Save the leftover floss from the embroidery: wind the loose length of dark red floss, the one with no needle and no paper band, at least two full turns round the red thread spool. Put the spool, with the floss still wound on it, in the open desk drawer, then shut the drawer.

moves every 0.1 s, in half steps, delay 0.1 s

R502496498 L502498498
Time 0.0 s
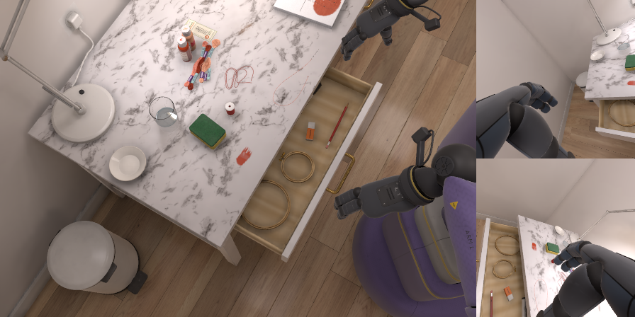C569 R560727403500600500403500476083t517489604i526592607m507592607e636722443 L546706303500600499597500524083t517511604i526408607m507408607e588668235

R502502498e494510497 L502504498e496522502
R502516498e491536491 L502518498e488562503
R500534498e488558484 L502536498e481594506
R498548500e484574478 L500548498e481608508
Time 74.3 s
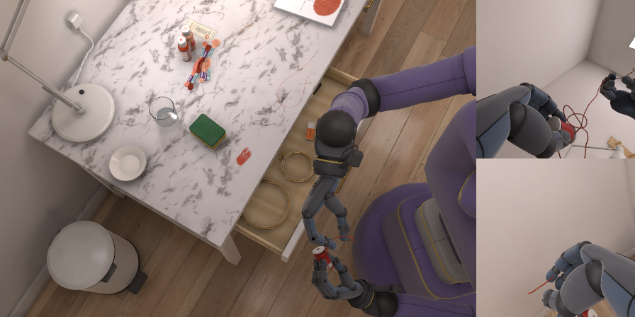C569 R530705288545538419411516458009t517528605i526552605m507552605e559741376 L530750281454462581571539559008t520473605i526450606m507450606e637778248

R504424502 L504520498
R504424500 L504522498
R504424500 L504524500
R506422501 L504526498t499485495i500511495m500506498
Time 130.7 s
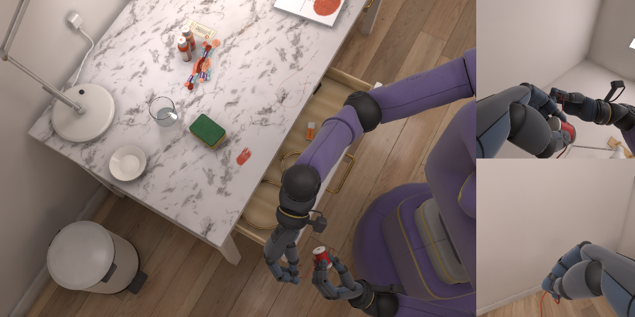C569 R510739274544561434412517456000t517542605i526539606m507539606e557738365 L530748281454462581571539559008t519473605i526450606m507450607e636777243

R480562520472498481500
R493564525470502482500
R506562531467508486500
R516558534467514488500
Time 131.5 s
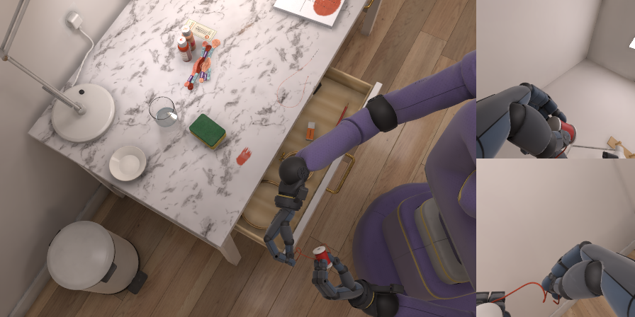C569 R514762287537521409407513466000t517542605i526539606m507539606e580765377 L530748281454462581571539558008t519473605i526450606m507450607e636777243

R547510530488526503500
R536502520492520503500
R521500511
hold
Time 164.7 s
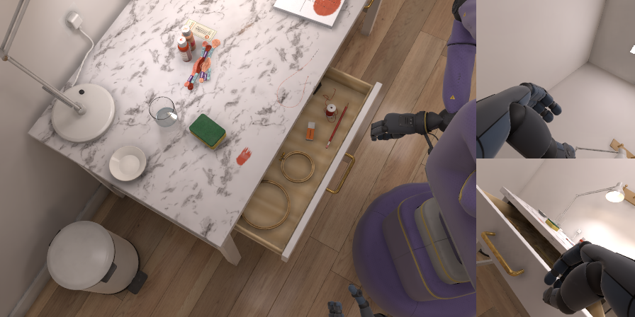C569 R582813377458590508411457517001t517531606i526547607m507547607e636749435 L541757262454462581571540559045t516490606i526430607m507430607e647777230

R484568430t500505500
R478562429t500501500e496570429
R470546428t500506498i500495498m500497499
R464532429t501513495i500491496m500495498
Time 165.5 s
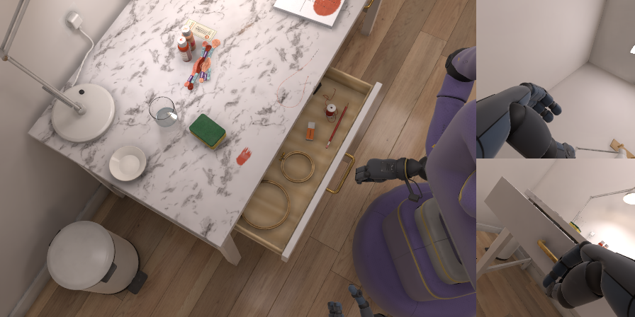C569 R570830354458591508411458517000t517536605i526543606m507543606e634770412 L541757262454462581571540559045t516490606i526430607m507430607e647777230

R476498515500500502500
R472498517502500504500t500501499i500499499
R463498524501502508500t500502499
R450496532501504510500t500503499
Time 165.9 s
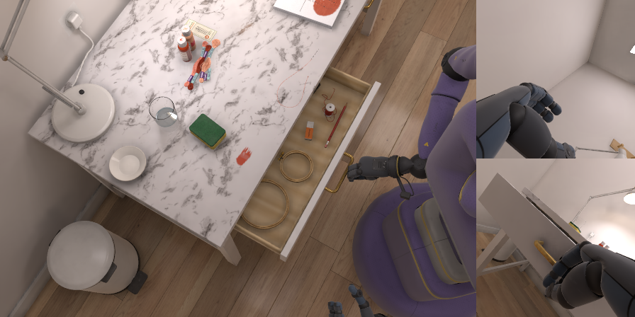C569 R563830357456589508412455517000t517534605i526543606m507543606e631770413 L541757262454462581571540559045t516490606i526430607m507430607e647777230

R441498537503504510500i500499499m500499500e467496508
R437498539503504510500m500499500e463496508
R435498539503504512500
R437498539503504512500m500501500
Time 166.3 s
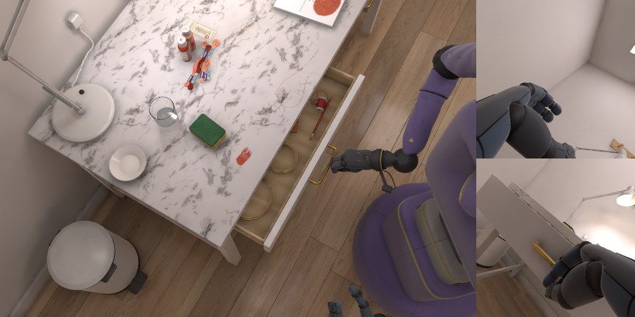C569 R550830365449585511417448518000t517535605i526543606m507543606e624769414 L541757262454462581571540559045t516490606i526430607m507430607e647777230

R437498537503504510500
R437496537503504510500
R441496535503504510500
R448498532503502510500
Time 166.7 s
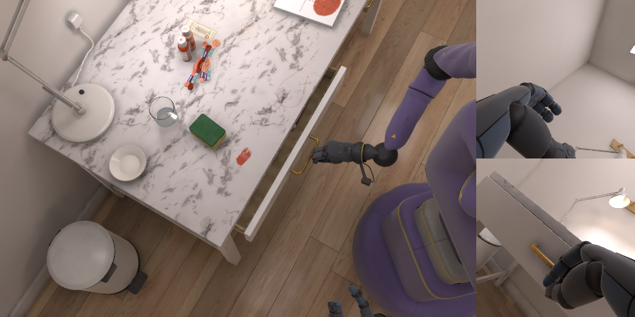C569 R537830373443581515422441520000t517535605i526543606m507543606e619769414 L541757262454462581571540559045t516490606i526430607m507430607e647777230

R457498527501502508500
R465498522501502506500
R474498517502502504500
R480498512502502504500
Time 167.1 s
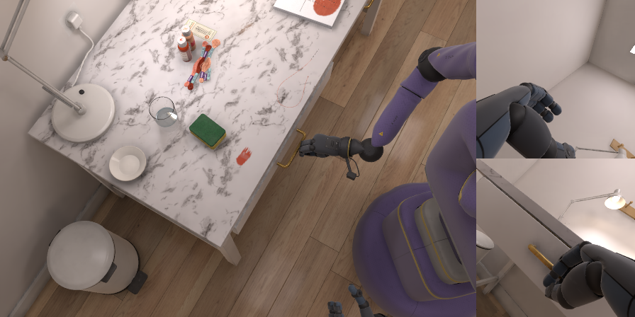C569 R528830378439578517425437520000t517535605i526543606m507543606e615769413 L541757262454462581571540559045t516490606i526430607m507430607e647777230

R485498508
R489498507500500502500
hold
R498496502
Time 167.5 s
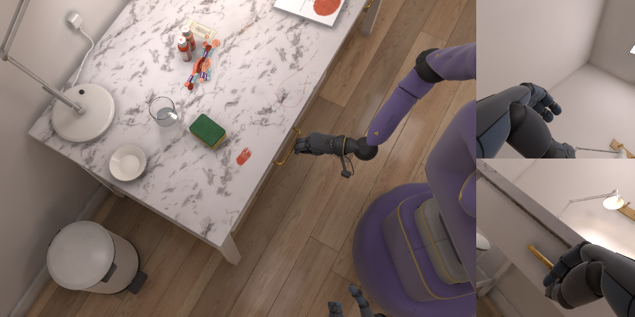C569 R526830379438577517426436520000t517535605i526543606m507543606e614769412 L541757262454462581571540559045t516490606i526430607m507430607e647777230

hold
hold
Rm500499500
R498498502
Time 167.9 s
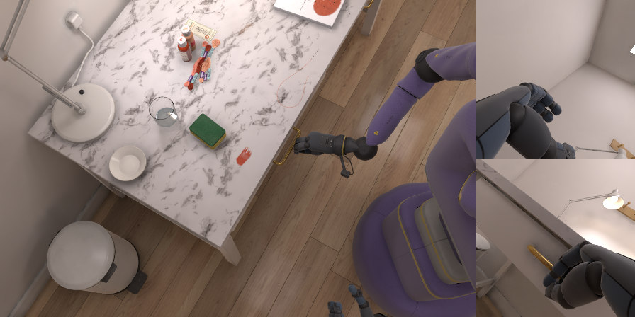C569 R526830379438577517426436520000t517535605i526543606m507543606e614769412 L541757262454462581571540559045t516490606i526430607m507430607e647777230

R496498503
R493498505
R493498505
R496498503
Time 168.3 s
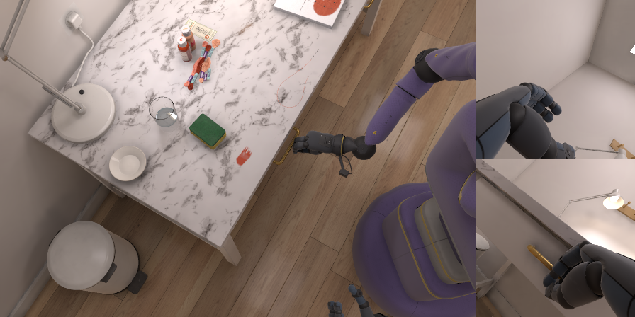C569 R524830380438577517426436520000t517535605i526543606m507543606e613769412 L541757262454462581571540559045t516490606i526430607m507430607e647777230

R496498503
R496498503
R494498503
R496498503
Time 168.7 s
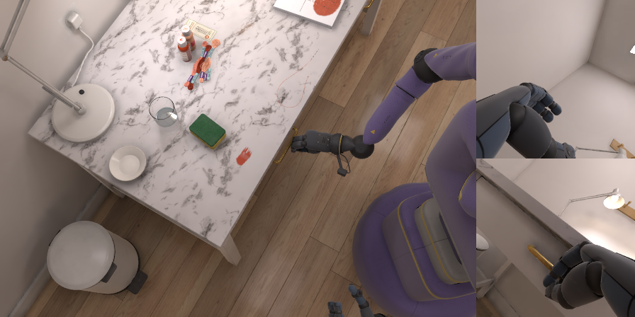C569 R523830381438577517426436520000t517535605i526543606m507543606e612769412 L541757262454462581571540559045t516490606i526430607m507430607e647777230

R496498503
R493498505
R493498505
R493498505m500500501
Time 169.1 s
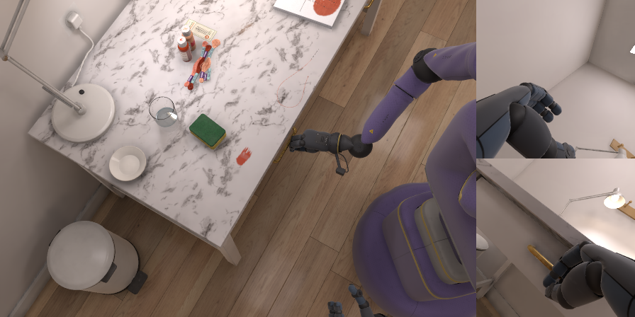C569 R522830381438577517426436520000t517535605i526542606m507542606e612769412 L541757262454462581571540559045t516490606i526430607m507430607e647777230

R491498507i500499500
R502498500t501503499m500501501
hold
hold
Rm500501500
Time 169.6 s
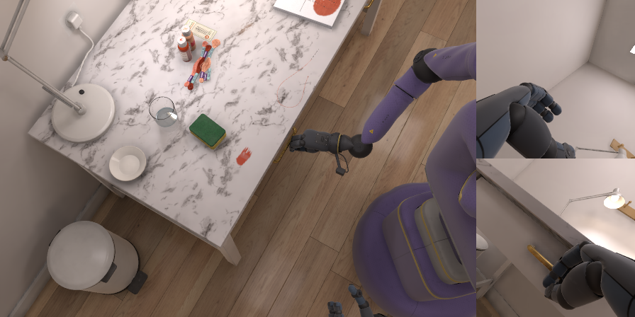C569 R522830381438577517426436520000t517534605i526543606m507543606e612769412 L540757262454462581571540559045t516490606i526430607m507430607e647777230

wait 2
R513498493
R528496483t500502499
R543494473500500500500
R552486470
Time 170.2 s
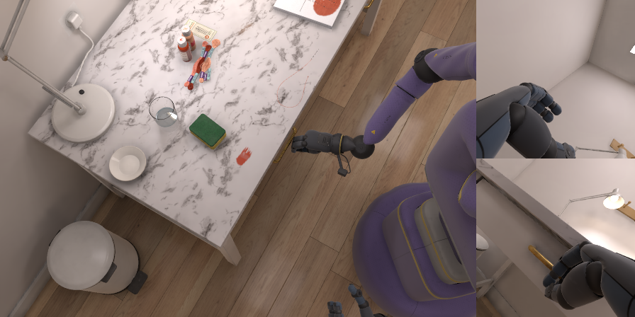C569 R526829379438577517426436520000t517535605i526543606m507543606e615769412 L540757262454462581571540559045t516490606i526430607m507430607e647777230

R552470472t500497500i500504500m500506501
R545452475t500487501i500515501m500511501
R537446478t500481501i500520501m500521501
R532448482t500483500i500517500m500518500
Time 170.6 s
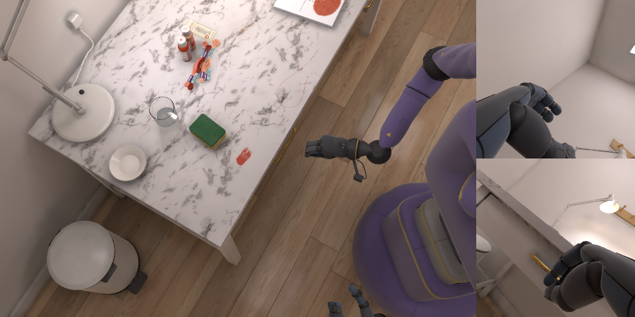C569 R536822374438577517426436520008t517528606i526551607m507551607e621768415 L541757262454462581571540559045t516490606i526430607m507430607e647777230

R526456487i500511499m500511499
R519464490
R515472492t500499500e501494508
R511480493
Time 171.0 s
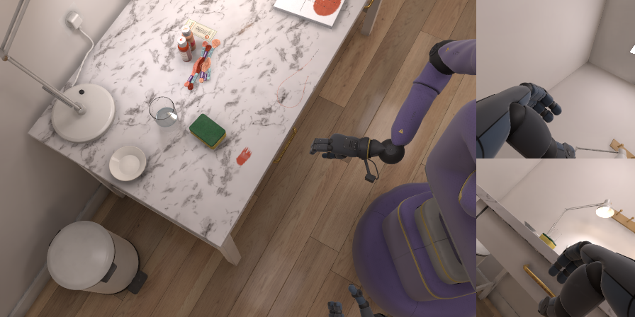C569 R541814371438577517426436520035t517515605i526566606m507566606e623767418 L541757262454462581571540559045t516490606i526430607m507430607e647777230

R506488497
hold
hold
hold
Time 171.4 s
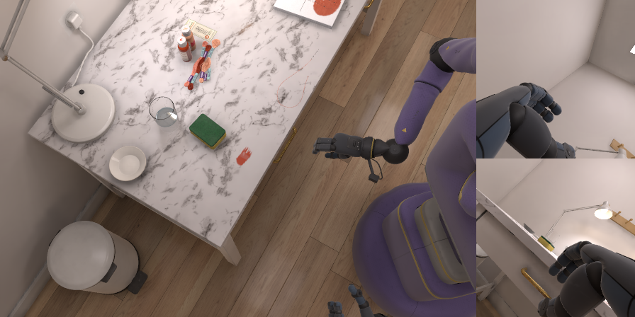C569 R542812370438577517426436520035t517515606i526566606m507566606e623766418 L541757262454462581571540559045t516490606i526430607m507430607e647777230

hold
hold
hold
hold
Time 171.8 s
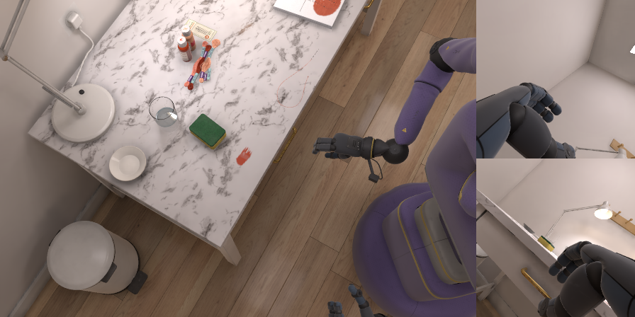C569 R542812370438577517426436520035t517515606i526566606m507566606e623766418 L541757262454462581571540559045t516490606i526430607m507430607e647777230

hold
hold
hold
hold
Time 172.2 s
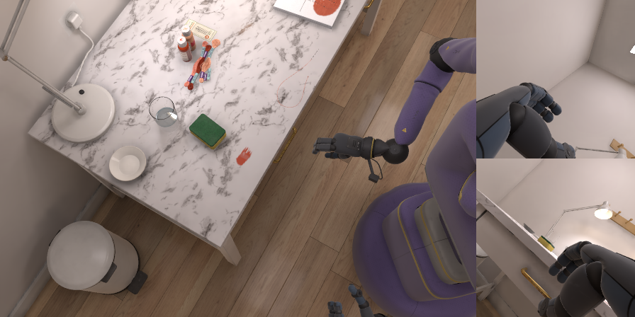C569 R542812370438577517426436520035t517515606i526566606m507566606e623766418 L541757262454462581571540559045t516490606i526430607m507430607e647777230

done
